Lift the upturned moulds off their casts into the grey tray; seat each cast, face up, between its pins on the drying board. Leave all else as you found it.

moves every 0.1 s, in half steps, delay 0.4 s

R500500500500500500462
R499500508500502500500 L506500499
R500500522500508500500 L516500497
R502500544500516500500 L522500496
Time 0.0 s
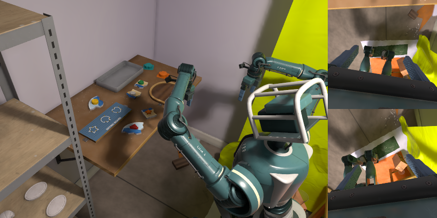C539 R627689520500600499572500570110e698644501 L535685480500600500571500570110e520644407

R503500562500524500500 L522500496
R503500583500536500500 L516500497
R502500597502546500500
R503508605502554500500 L502500500
R503518605502558502500
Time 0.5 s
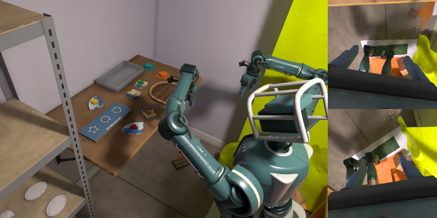C539 R627689529500600499579500562072e696644502 L539685479500600500571500570110e520644407

R504538597502558502500
R503560583502556500500
R503574558500548500500
R500574535502536502500
R501562516502526502500
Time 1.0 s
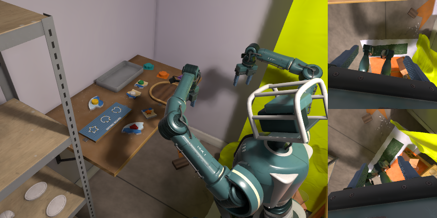C539 R628692555500600499598500518072e685641507 L540685479500600500571500570110e520643407

R499544506500516500500
R500526502500508500500
R500510500
hold
hold
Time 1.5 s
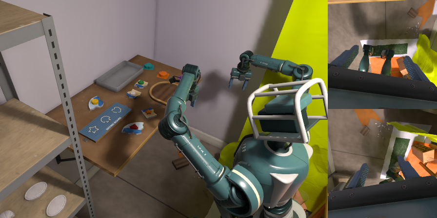C539 R629709564500600500599500487072e681645512 L540685479500600500571500570110e520644407

hold
B503499502
B511495507
B523490514
L499502504 B535486521
B545482527
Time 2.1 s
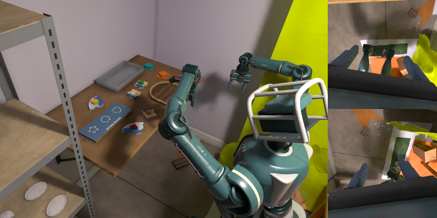C539 R629710564500600500599500486072e681645512 L540685479500600500571500571110e520644407

B552479532
B557477535
B561477537
B561477537
B559477536
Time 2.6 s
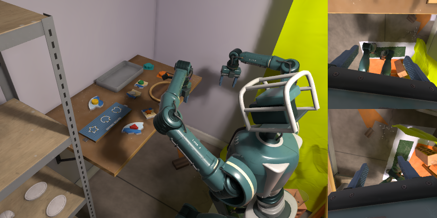C539 R610710580500600500600500493072e664645535 L528685489500600500566500575110e512644418

B555478534
B548481530
B538485524
B528489518
B517493511
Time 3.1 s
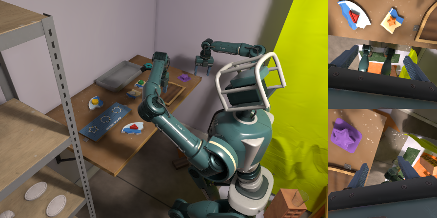C539 R572710607500600500600500506072e631645570 L502685506500600500555500583110e496644433

L502498498500500500500
hold
hold
hold
hold
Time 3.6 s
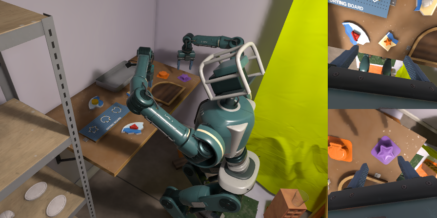C539 R550711619500600500599500513072e615645583 L488685513500600500549500587110e489644439

hold
R502512500
R506528501500500500492
R511546502500502500500
R513556502
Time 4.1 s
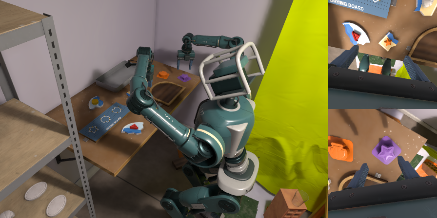C539 R551710619500600500599500513072e616645583 L488685513500600500549500587110e489644439

R511556502
R506548501
R504536499
R502526500
hold
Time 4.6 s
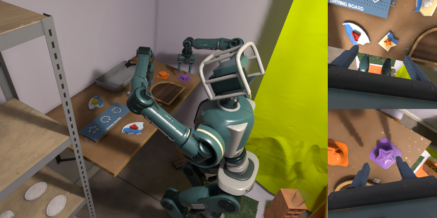C539 R553722619500600500599500512064e617649585 L488685513500600500549500587110e489644439

R500504500
hold
R500500500500502500485
hold
R500498500500500500500
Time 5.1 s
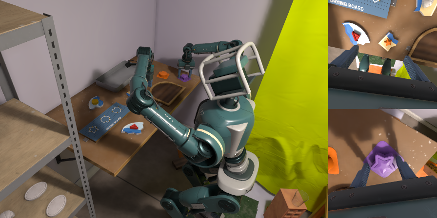C539 R553728619500600500599500513064e617651586 L488685513500600500549500587110e489644439

hold
hold
hold
R500494500
R500484500
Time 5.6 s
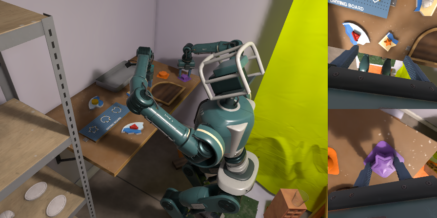C539 R554728619500600500599500512053e617651586 L488685513500600500549500587110e489644439

R498468500
R498454500
R500446500
R502446500
R500452500
R500464500
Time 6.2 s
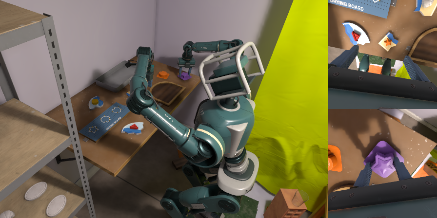C539 R553721619500600500599500512053e618649585 L488685513500600500549500587110e489644439

R500480500
R500492500
hold
hold
hold
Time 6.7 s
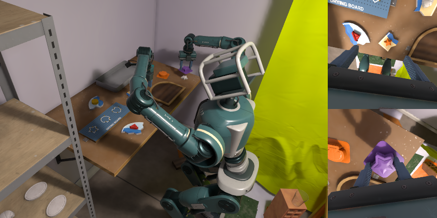C539 R553711619500600500599500512053e618646583 L488685513500600500549500587110e489644439

B501500503
B504499512
B509497525
B514496539
B518495551
B522495561
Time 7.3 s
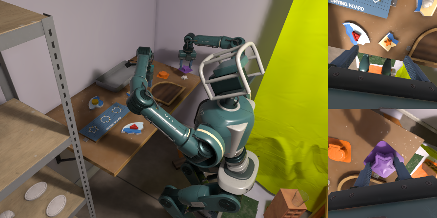C539 R551710619500600500599500513053e616646584 L487685512500600500548500588110e489644438

B525494568
B527494573
B528493577
B528493578
B526494574
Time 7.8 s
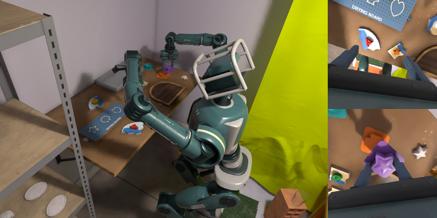C539 R513710615500600500595500532053e584646593 L471685498500600500530500595110e487644425

B524495568
B522495562
B519495552
B515496541
B510497529
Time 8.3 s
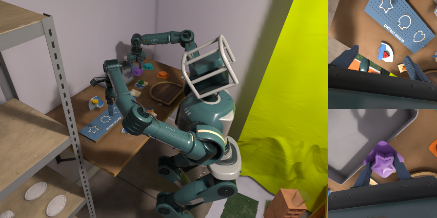C539 R462710597500600500582500557053e537646596 L454685473500600500503500600110e489644407

B505498514
hold
hold
hold
hold
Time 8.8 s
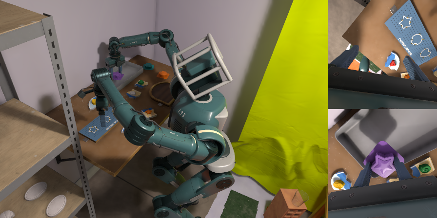C539 R439710584500600500574500568053e513646592 L448685459500600500489500599110e492644399

hold
R498500500
R489504506500508500500
R479514510500516500500
R479536510500524500500
R483554509500530500500
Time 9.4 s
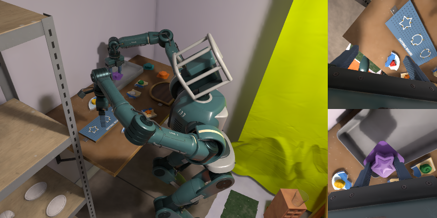C539 R440710584500600500574500567053e514646592 L448685460500600500490500599110e492644399

R491560506500522500500
R496554503
R500540500
R500528500500500502510
hold
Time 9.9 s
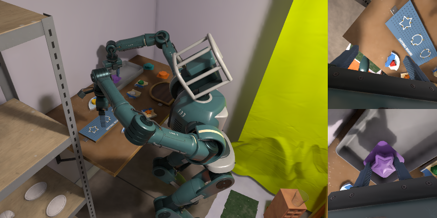C539 R435722586501600500586499551053e508648591 L448685460500600500490500599110e492644399

R502504500
hold
hold
hold
R500486500
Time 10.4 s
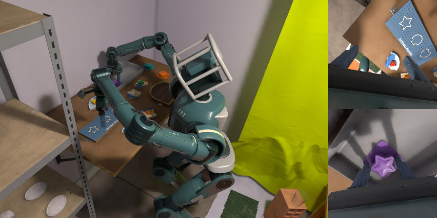C539 R435727586500600500586500551063e507650591 L448685460500600500490500599110e492644399

R502468500
R511448504
R527438511
R557446522500498498500
R583462531500498498513
R590480534
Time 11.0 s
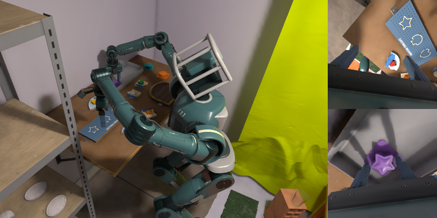C539 R436721587499600500586500551063e509648592 L448685460500600500490500599110e492644399

R585492531500498500500e584548546
R581500530e581532530
R585502531e583492507
R587500533502498498500e586470492
R583500530e581472487
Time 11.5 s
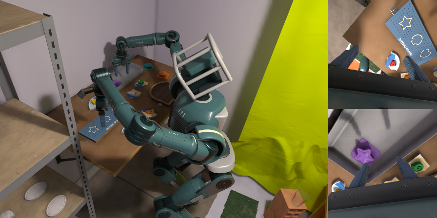C539 R453712593499600500585501552076e530653602 L448685460500600500490500599110e492644399

R574502527
R555500520
R535500512
R515500505
R505500503
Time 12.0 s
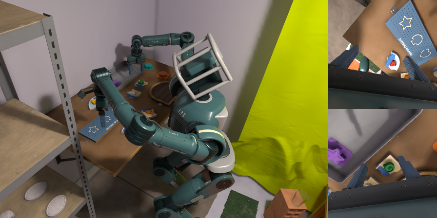C539 R476712601499600500584500554076e552649601 L448685460500600500490500599110e492644399

hold
hold
B499500498
B496496487
B490490470
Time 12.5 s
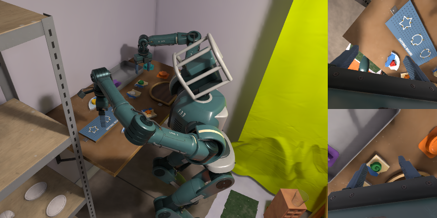C539 R481712603500600500584500554076e556648600 L448685460500600500490500599110e492644399

B484485453
B481483445
B482484448
B486488460
B493494478
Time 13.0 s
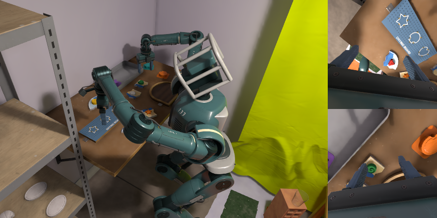C539 R491712610500600500587499549076e569648604 L450685469500600500495500600110e489644409

hold
hold
hold
hold
hold
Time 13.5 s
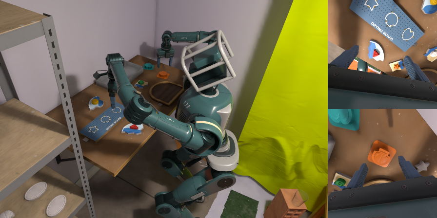C539 R518712626500600500593500536076e590648608 L457685492500600500510500600110e487643424

hold
R500512498
R499526496500500500492
R497540494
R497550494
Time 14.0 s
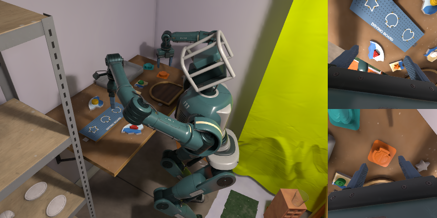C539 R517712625500600500593500537076e589648607 L456685491500600500509500600110e487644424

R499552494
R499544496
R500532498
R500522500
hold
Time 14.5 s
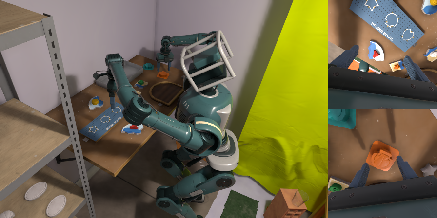C539 R516724624500600500593500537068e588650609 L456685491500600500509500600110e487644424

hold
R500500500
R500500500500500500485
hold
hold
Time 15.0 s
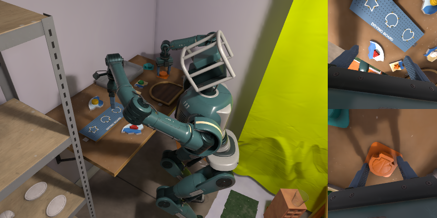C539 R516728624500600500593500537068e587651610 L456685491500600500509500600110e487644424

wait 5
R500494500
R500480500
R498462500500502500500
R496444499
R485438497500502500500
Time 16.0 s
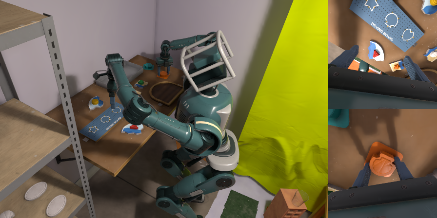C539 R516728624500600500593500537056e587651610 L457685491500600500509500600110e487644424

R468446492500502500500
R461466489
R466484490498502500500
R479496494
R489500498
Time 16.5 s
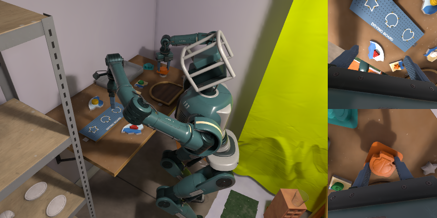C539 R514715623500600500594500535056e586650610 L457685491500600500509500600110e487644424

hold
hold
hold
R487496496
R470492491
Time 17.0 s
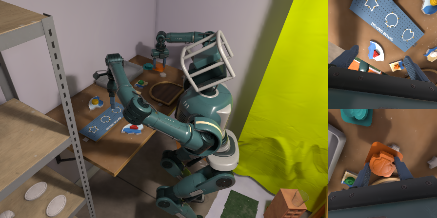C539 R508712622500600500594500534056e582651611 L457685491500600500509500600110e487644424

R448494485502502500500
R430496482e433510514
R419498478500502500500e421492504
R414498477498504500500
R408498474
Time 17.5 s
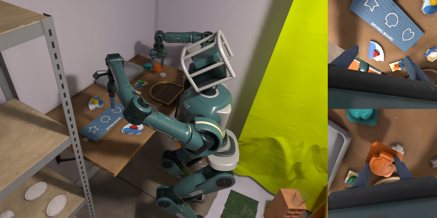C539 R502711620500600500594500534056e576653613 L457685491500600500509500600110e487644424

R397500472500502502500
R393500469500502502500
R393500469500504502500
R393506471
R393512471498502502500
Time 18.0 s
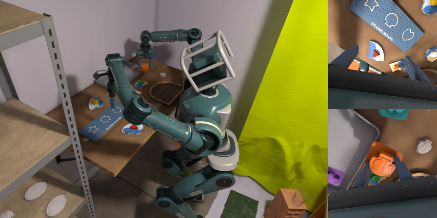C539 R476711613501600500595499531056e552647610 L457685491500600500509500600110e487643424

R408528474498502502500
R431548480500502502500
R459556489
R481552495
R494540499
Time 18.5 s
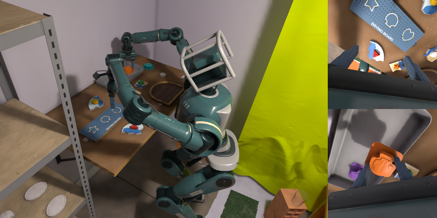C539 R452714607501600499596499528056e525646598 L456685491500600500509500600110e487643424

R500530500500500502510
R502516502
hold
R500502500
hold
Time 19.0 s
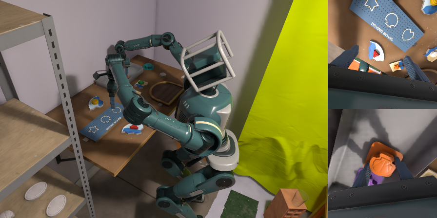C539 R446727605500600500596500527065e518652597 L456685491500600500509500600110e487644424

hold
R500496500
R500484500
R502468502500502500500
R510448510500508500500
R523438524500516500500
R545448547500528500500
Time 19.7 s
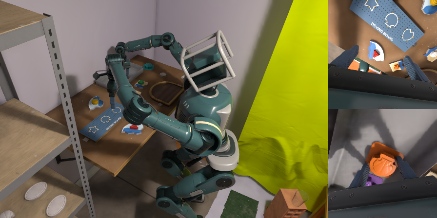C539 R446726605500600500596500527066e518652597 L456685491500600500509500600110e487644424

R565464567500536500508
R575482578500542498500
R578492581500546498500
R578498581500548500500
R580500581500548500500
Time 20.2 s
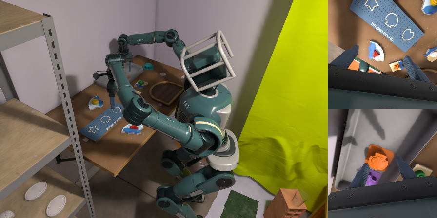C539 R455713615499600500600501509070e528646601 L456685491500600500509500600110e487644424

R578502579500546500500
R575506578500544500500
R568512569502536498500
R557518557502526498500
R537522538500518500500
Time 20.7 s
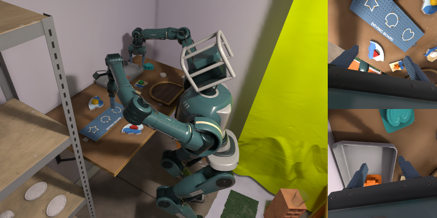C539 R476712636499600500594500466074e546648609 L457685491500600500509500600110e487644424

R518524521500512500500
R506514509
hold
R500500500
hold
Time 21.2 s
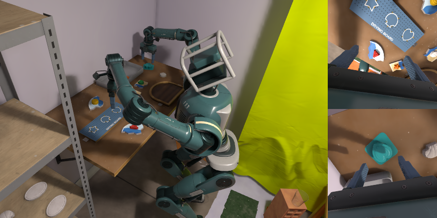C539 R489717648500600499584500446074e555652613 L457685491500600500509500600110e487644424

hold
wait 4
R500512500500500500492
R502526500
R504536501500502500500
R502538502
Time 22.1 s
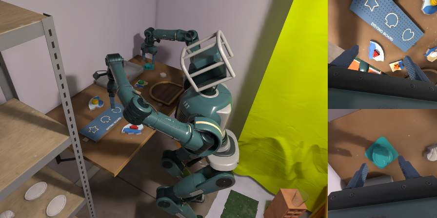C539 R489718648500600500584500445074e555652613 L457685491500600500509500600110e487644424

R500532502
R500526500
hold
hold
R500500500
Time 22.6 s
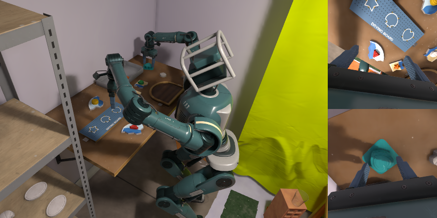C539 R489726649500600500583500445066e555655615 L457685491500600500509500600110e487644424

R500500500500500500485
hold
hold
hold
hold
hold
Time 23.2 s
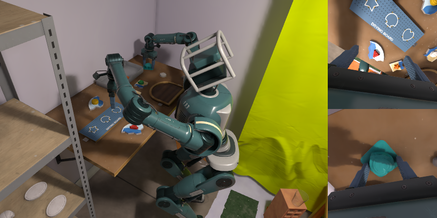C539 R489728649500600500583500445060e554656615 L456685491500600500509500600110e487644424

R500492500
R500476500
R498456498500496500500
R495440497500486500500
R488440490500476500500
R476452480500470500500
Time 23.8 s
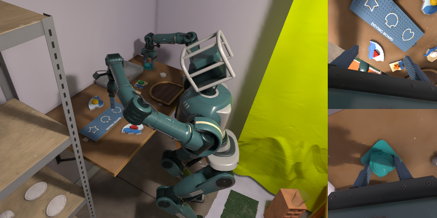C539 R489726649500600500583500445055e555655615 L456685491500600500509500600110e487644424

R469470475500474498500
R470486479500482500500
R481496485500490500500
R493500493
hold
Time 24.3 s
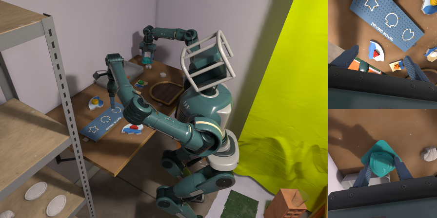C539 R485713645500600500593500462055e552650612 L457685491500600500509500600110e487644424

hold
hold
hold
R500500502
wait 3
R493496493500494500500
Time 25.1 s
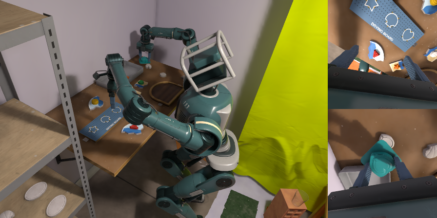C539 R482712643500600500594500466055e550650611 L457685491500600500509500600110e487644424

R481492485500486500500
R467492474500474500500
R455494466500462500500
R443498458500448500500
R436500451500438500500
R433510447500434500500
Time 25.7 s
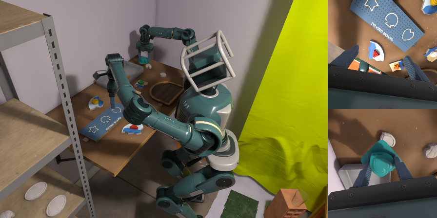C539 R480711642500600500596500472055e547649610 L457685491500600500509500600110e487644424

R434522449500436502500
R450542462500448502500
R469556477500464500500
R488556492500482500500
R498546498
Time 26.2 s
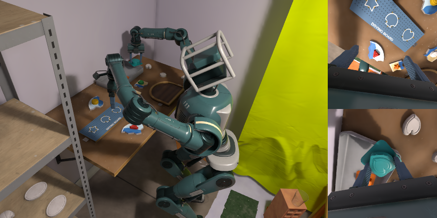C539 R463713628500600500596500529055e533649605 L457685491500600500509500600110e487643424

R500532500
R500524500500500500510
hold
hold
hold
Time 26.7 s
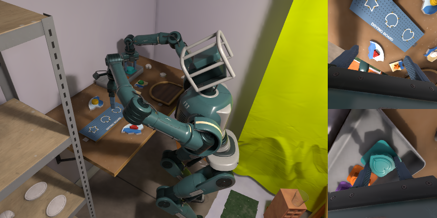C539 R459725625500600500589500545055e529654605 L457685491500600500509500600110e487644424

hold
hold
R500484500
R502466502
R514444510500498500500
R530436521500496500500
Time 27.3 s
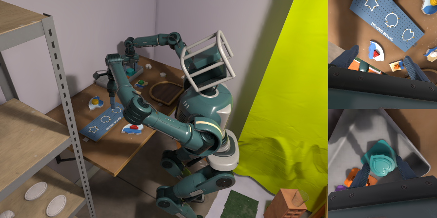C539 R459727625500600500589500545065e528654605 L456685491500600500509500600110e487644424

R558446540500496500500
R582466556500494500500
R594486566500492500500
R594500566500492500500
R586516557500494498500
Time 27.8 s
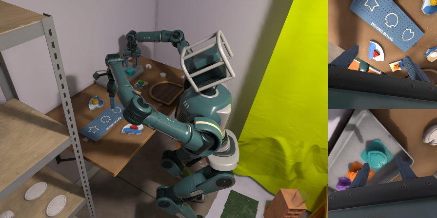C539 R467713631500600500588500547065e536650607 L456685491500600500509500600110e487644424

R570526546502494498500
R542530529
R521528514
R507518505500500500500
hold
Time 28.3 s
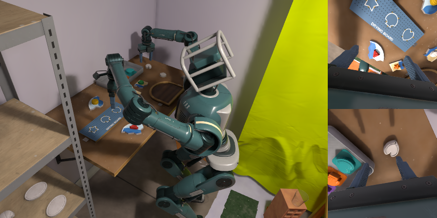C539 R488715645500600500585500553065e557657616 L457685491500600500509500600110e487644424

R500500500
hold
R500502500500500500494
R500512500
R500524502
R500532502
